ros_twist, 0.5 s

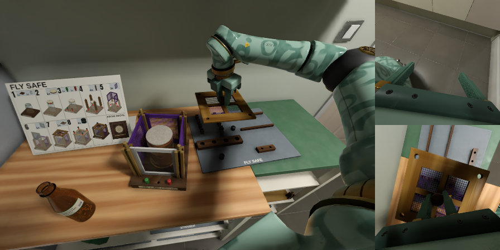R 500 -369 1035, 5 -26 -97, -98 -18 0, 27. L -97 336 468, -71 -1 -71, 12 98 -13, 110. Base. Head -27 44. Camera 149 -37 1352, 64 -32 -70, -45 -89 0

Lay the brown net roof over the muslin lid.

right_twist: {linear: {x: -0.021, y: 0.218, z: 0.089}, angular: {x: 0.00, y: 0.01, z: -0.22}}
right_gripper: {position: 0.000}
left_twist: {linear: {x: 0.000, y: 0.000, z: 0.000}, angular: {x: 0.00, y: 0.00, z: 0.00}}
left_gripper: {position: 0.110}
cmd_vel: {linear: {x: 0.000, y: 0.000}, angular: {z: 0.000}}
head: {pan: 0.00, tilt: 0.00}
